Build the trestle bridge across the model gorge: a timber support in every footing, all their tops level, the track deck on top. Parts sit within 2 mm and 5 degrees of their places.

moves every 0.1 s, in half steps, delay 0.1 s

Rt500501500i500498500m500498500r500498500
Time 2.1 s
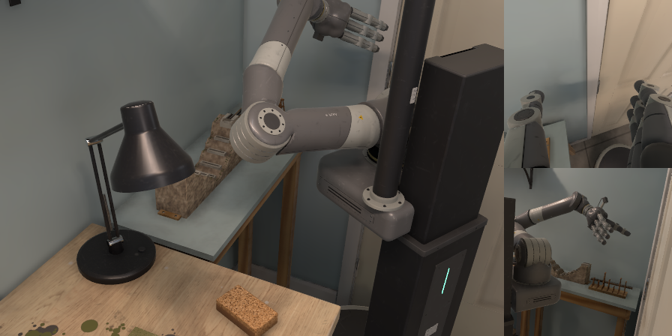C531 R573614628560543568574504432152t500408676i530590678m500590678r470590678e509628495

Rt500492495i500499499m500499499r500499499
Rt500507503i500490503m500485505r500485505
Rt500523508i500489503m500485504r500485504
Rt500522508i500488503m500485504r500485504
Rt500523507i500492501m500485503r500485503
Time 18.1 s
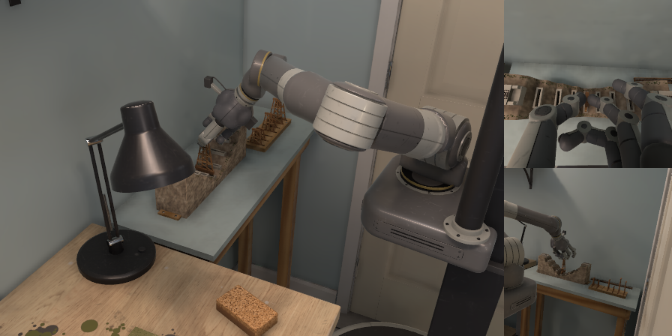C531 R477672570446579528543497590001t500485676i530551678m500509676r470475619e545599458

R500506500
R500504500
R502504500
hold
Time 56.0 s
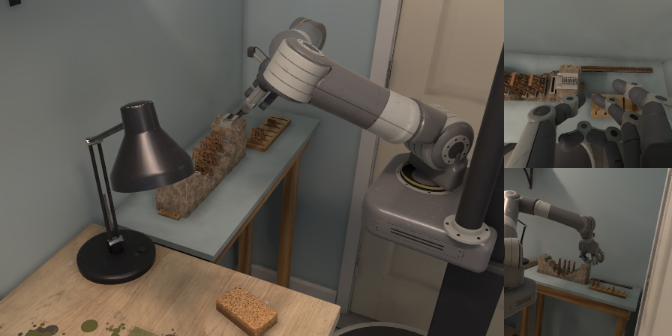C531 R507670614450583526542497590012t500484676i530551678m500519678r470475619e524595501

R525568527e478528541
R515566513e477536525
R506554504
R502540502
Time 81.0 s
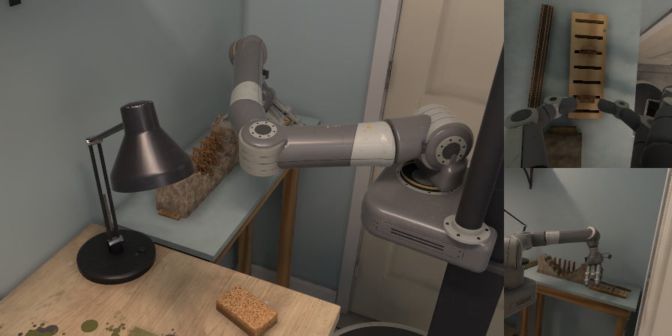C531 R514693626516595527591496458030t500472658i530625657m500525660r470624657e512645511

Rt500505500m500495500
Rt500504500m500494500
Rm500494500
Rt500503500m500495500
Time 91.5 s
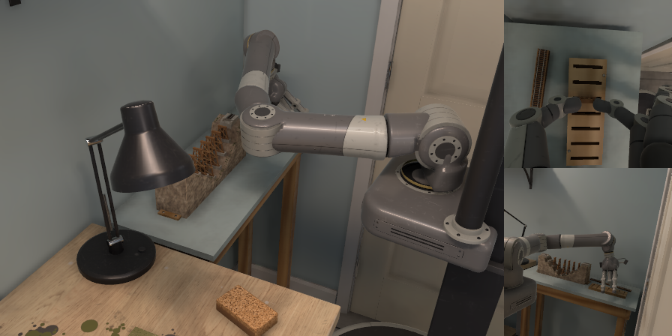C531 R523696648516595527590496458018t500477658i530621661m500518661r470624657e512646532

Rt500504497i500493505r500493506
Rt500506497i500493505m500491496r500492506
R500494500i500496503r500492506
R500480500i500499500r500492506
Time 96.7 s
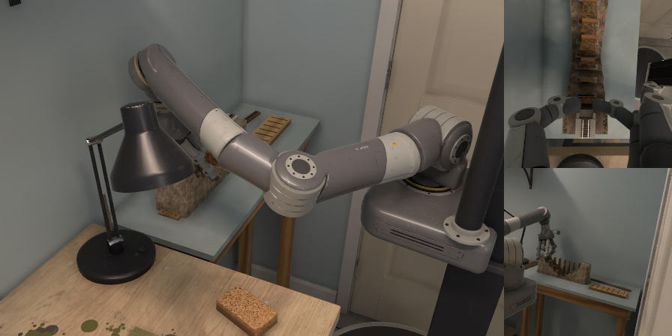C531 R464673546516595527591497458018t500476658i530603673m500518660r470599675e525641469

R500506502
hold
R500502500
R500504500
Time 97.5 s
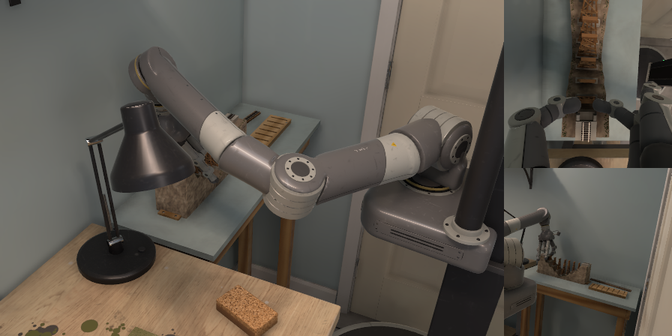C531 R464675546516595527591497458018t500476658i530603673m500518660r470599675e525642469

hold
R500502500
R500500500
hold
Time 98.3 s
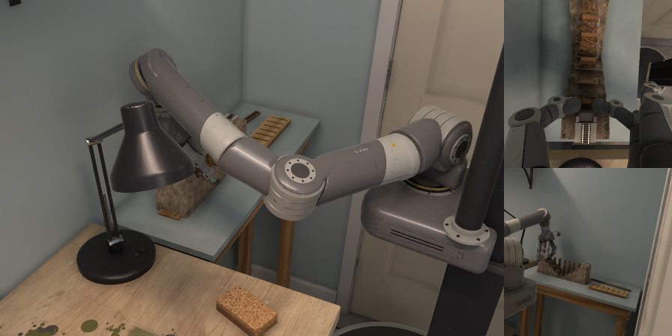C531 R464676546516595527591497458018t500476658i530602674m500518660r470599675e525643469

Rt500497500m500503500
Rt500495500i500501500m500505500
R502498502t500495500i500509494m500508500r500510494
R502486502t500497500i500512492r500518489
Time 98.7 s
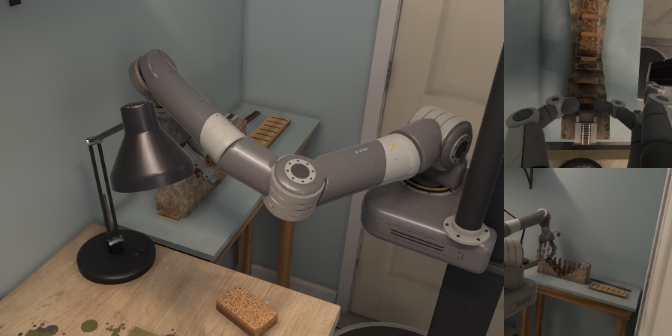C531 R464676546516595527591497458027t500472658i530606672m500523660r470601674e525643469

R502472506i500515488r500518487
R509470522r500512491
R518476543i500507494r500510492
R530488569i500505496
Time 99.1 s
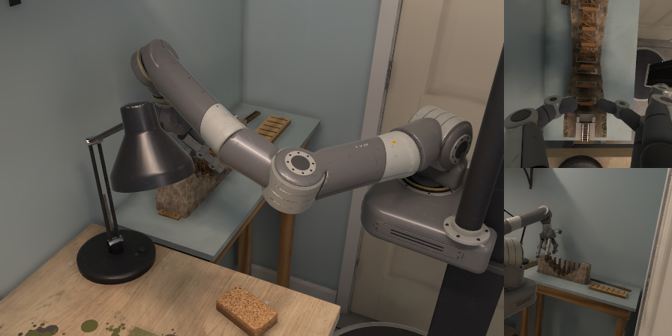C531 R466670551516595527591497458033t500471658i530615665m500527660r470620661e524638471

R536496582498500500500r500504496e482500533
R534500580i500506495e482504533
R530504569r500501499
R523516549i500505496
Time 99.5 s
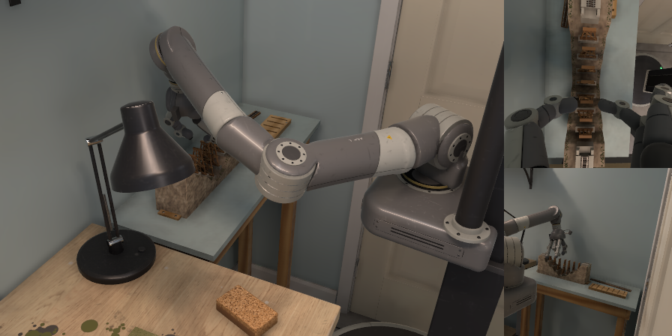C531 R473670568516595526591496458033t500471658i530617664m500527660r470624657e520638478

R514526529i500505496
R505522514i500505496
R502516502i500505495
R502510498
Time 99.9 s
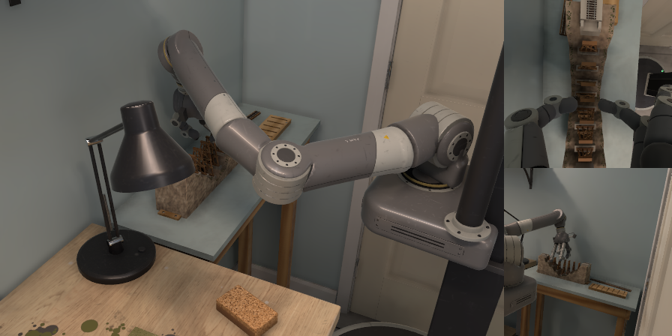C531 R475675572516595526591496458033t500471658i530621660m500527660r470625657e520641479

R500506500i500504496
Ri500503497
R500502500i500503497
hold
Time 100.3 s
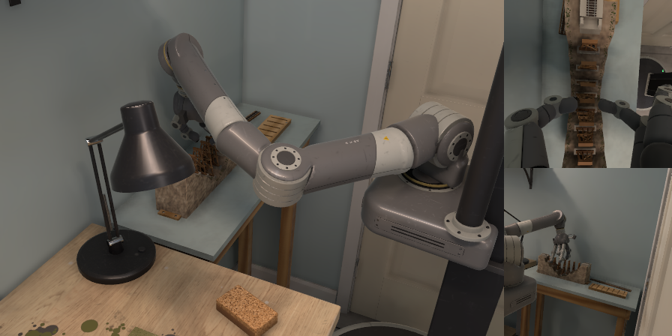C531 R475676572516595527591496458033t500471658i530620661m500527660r470625657e520642479

Ri500503497
Ri500503497
Ri500506495
Rt500504500m500495500
Rt500505500
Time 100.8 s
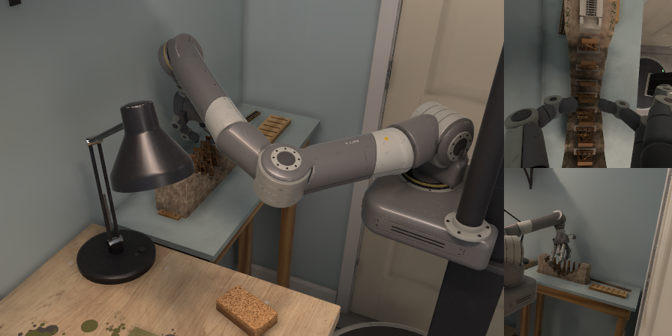C531 R475676572516595527591496458031t500471658i530622660m500526660r470625657e520642479

Ri500503497m500495500
Rt500504500m500494500
Rm500495500
Rt500503500m500494500
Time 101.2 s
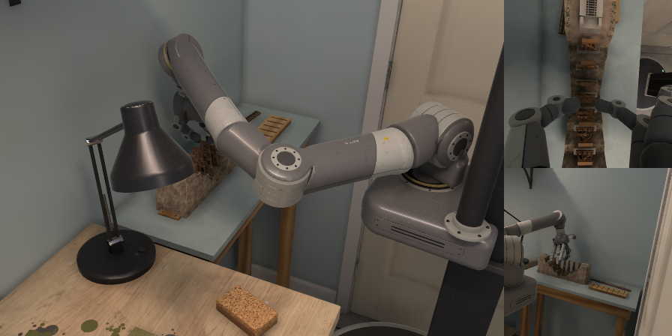C531 R475676572516595527591496458019t500476659i530622660m500519661r470625657e520642479

Rt500504499m500494499
Rt500500499m500498499
Rt500502498i500501499m500495497r500497503
Rt500503497i500497503m500493496r500493506
Ri500493506m500494497r500493506
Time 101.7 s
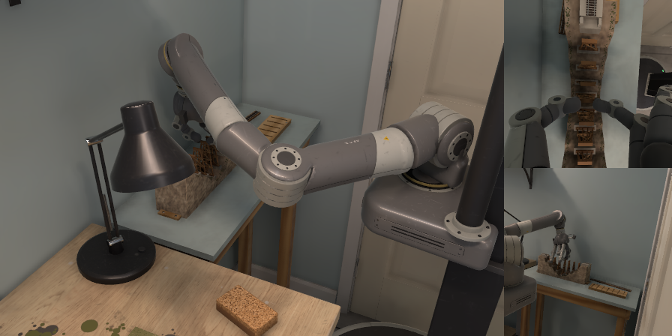C531 R475676572516595527591496458018t500476658i530620661m500518661r470623658e520642479

Rt500505498i500492506m500493497r500492506
Ri500492506r500492506
Ri500494504r500492506
Ri500494504r500492505
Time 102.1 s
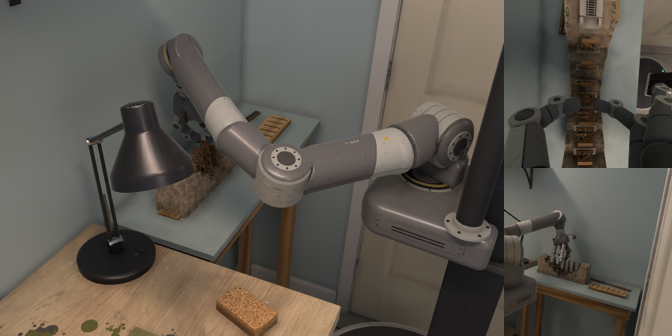C531 R475676572516595527591496458018t500476658i530612668m500518661r470613666e520642479

R500500498r500492505
Rt500504498i500495503r500493504
R498500496r500492504
R498500496
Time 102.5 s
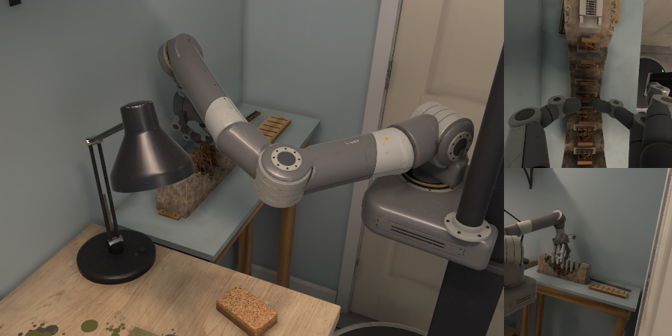C531 R475676572516595527591496458018t500476658i530606671m500518661r470604672e520642479

R498500496i500497502r500494503
Ri500497502r500494503
R500500498
Ri500500499
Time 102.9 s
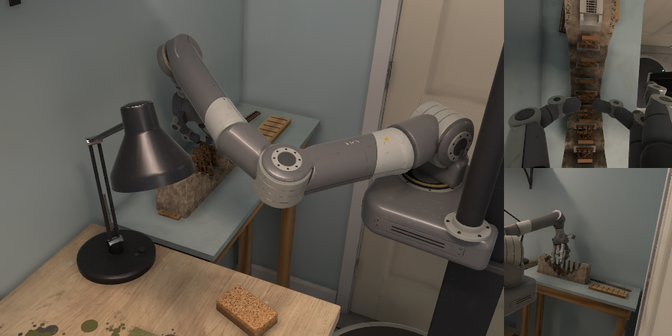C531 R475676571516595527591496458018t500476658i530602674m500518661r470597676e520642478

hold
Ri500499500
Ri500495502
hold
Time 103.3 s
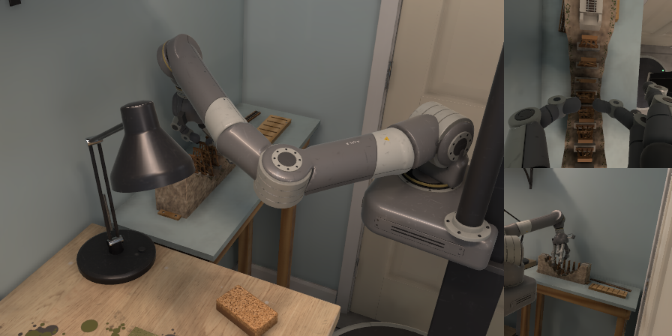C531 R475676571516595527591496458018t500476658i530601674m500518661r470595676e520642478

Rt500503498m500494497
Rt500501499i500502499m500498499
Rt500499500i500504498m500501500
Rt500498500m500502500
Rt500496500m500504500
Rt500494500i500510495m500509500r500511494
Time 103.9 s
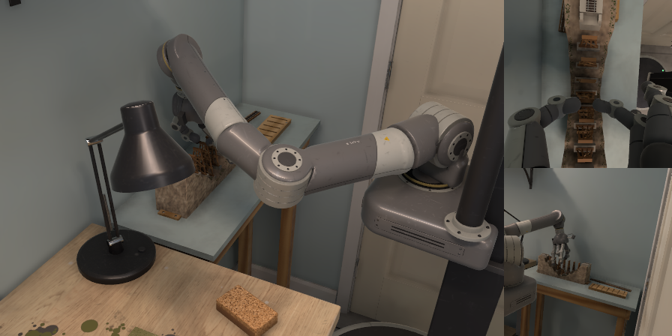C531 R475676571516595527591496458020t500475658i530601673m500519661r470595676e520642478

Rt500496500i500514491r500517491
Ri500516489r500520488
Ri500514490r500516489
Ri500510492r500512490
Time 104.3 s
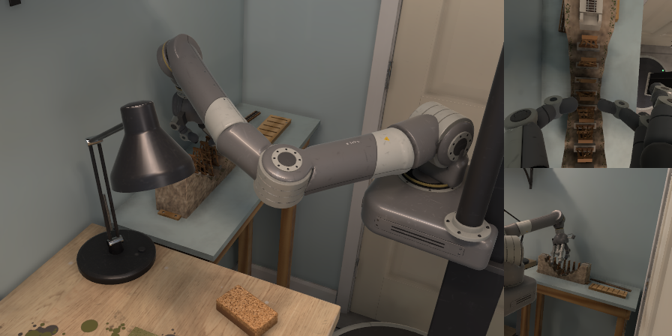C531 R475676571516595527591496458032t500471658i530616664m500527661r470613667e520642478

Ri500506495r500509493
Rr500506495
Rt500501500
Ri500501499
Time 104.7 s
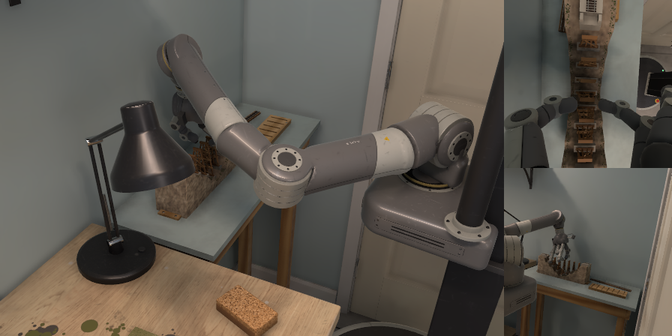C531 R475676571516595527591496458033t500471658i530624658m500527661r470624658e520642478

Rr500503497
hold
Rr500504496
hold
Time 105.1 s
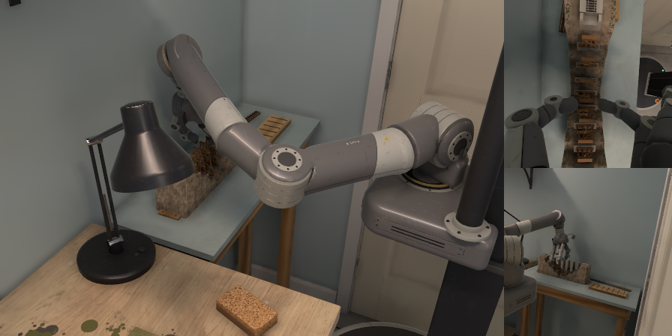C531 R475676571516595527591496458032t500471658i530624657m500527661r470622659e520642478

Rt500505500m500494500r500502498
R502500502
Rr500503497
Rt500503500m500494499
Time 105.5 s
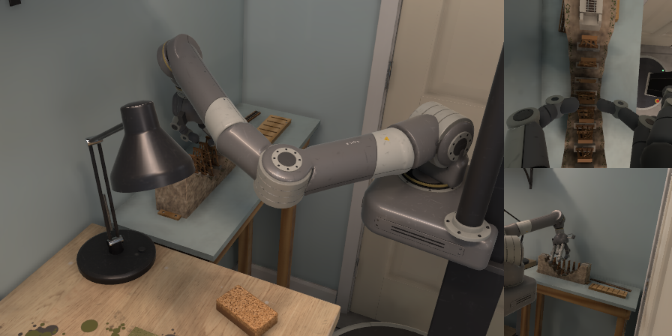C531 R475676571516595527591496458024t500475658i530624657m500522661r470621660e520642478

Rm500494500
Rt500503500m500494500
R500500498t500500499m500498500
Rt500501499i500499501m500497498r500503497
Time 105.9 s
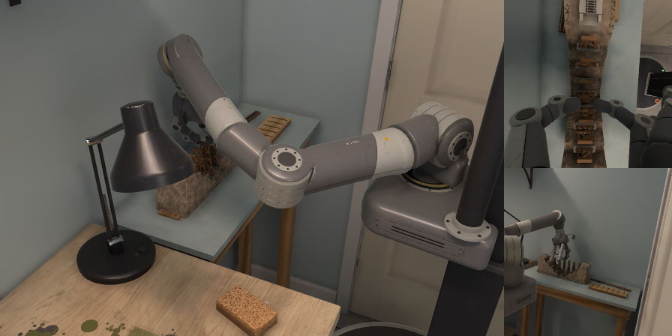C531 R475676571516595527591496458018t500477659i530624657m500518661r470621660e520642478

R500502498t500503497i500494505m500494496r500499500
R500500498t500503498i500493506r500495504
R498500498t500505498i500492506m500493497r500493505
R498500498i500492506r500495504
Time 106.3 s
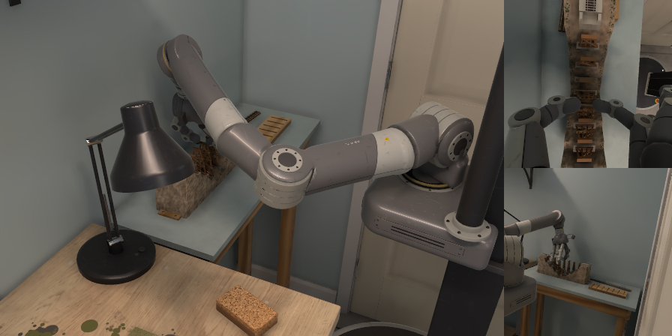C531 R475676570516595527591496458018t500476658i530619662m500518660r470614666e520642478

Ri500492506r500497502
Ri500492505r500499500
Rt500504498i500492505
Ri500492505r500496502
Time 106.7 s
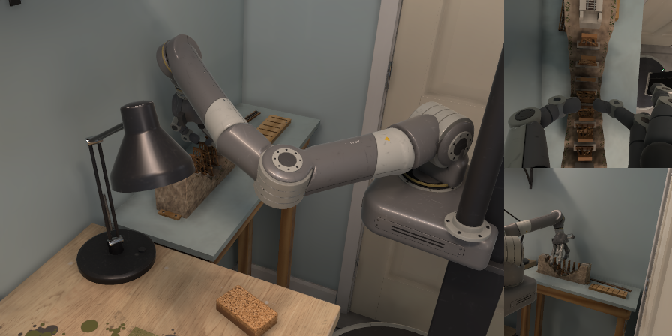C531 R474676570516595527591496458018t500477658i530609669m500518661r470608670e520642478

Ri500492505r500493504
Rt500503499i500495502m500495498r500495503
Rt500501499i500502499m500498499r500501499
Rt500499500i500506497m500501500r500505497
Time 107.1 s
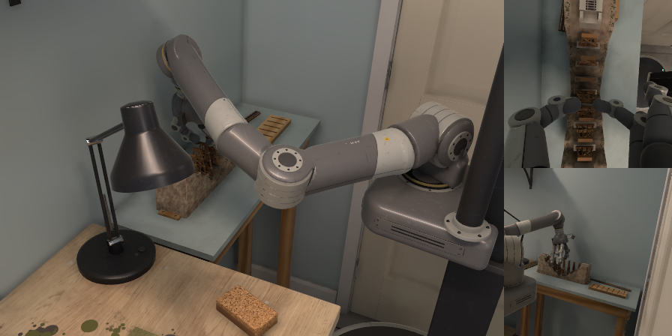C531 R474676570516595527591496458018t500476658i530601673m500518661r470603673e520642478

Rt500497500m500503500
Rt500496500m500504500
Rt500494500i500506496m500509500r500506496
Rt500496500i500511492m500507500r500511492
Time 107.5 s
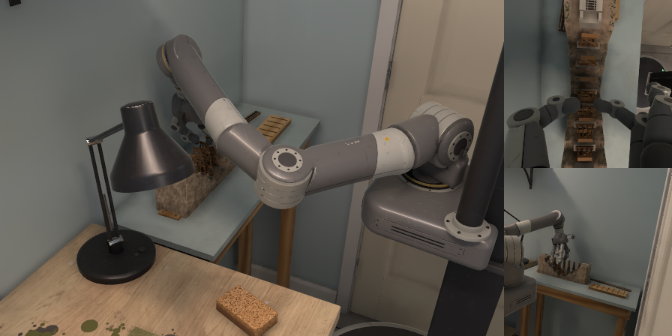C531 R474676570516595527591496458024t500474658i530607670m500521661r470608670e520642478

Rt500498500i500513490r500513490
Ri500511491r500511492
Ri500508494m500500499r500507494
Rr500504497
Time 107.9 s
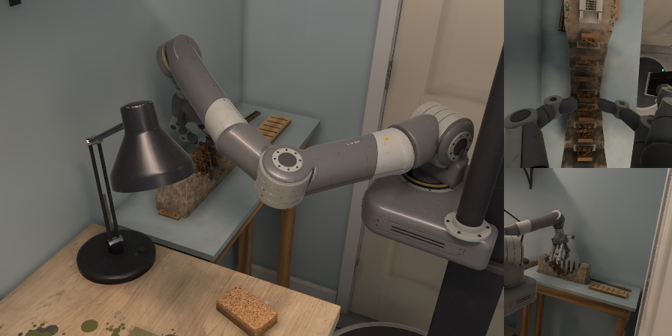C531 R474676570516595527591496458033t500471658i530621660m500527661r470622660e520642478

Ri500502498r500502498
hold
hold
Ri500501499r500504497
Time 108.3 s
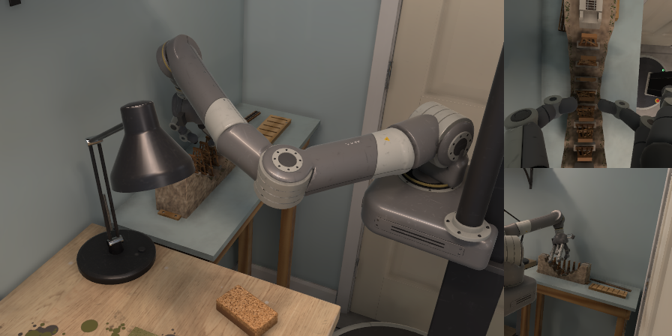C531 R474676570516595527591496458032t500471658i530624658m500526660r470621660e520642478

hold
R502496500t500505500m500495500r500503497
R502484500
R500470504t500505500
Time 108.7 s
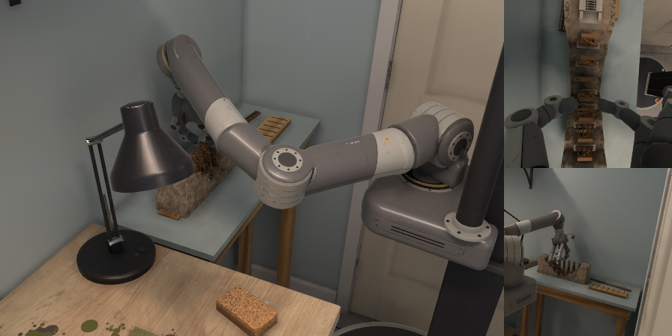C531 R475675570516595527591496458028t500473658i530625657m500524660r470625657e520641478

R503460512t500502499i500499501m500497499r500499501
R507458528t500499500i500500501m500499500r500501500
R515468551496502502500t500500499m500497499r500500501
R522482575492502502500t500504498i500494505m500492497r500495504
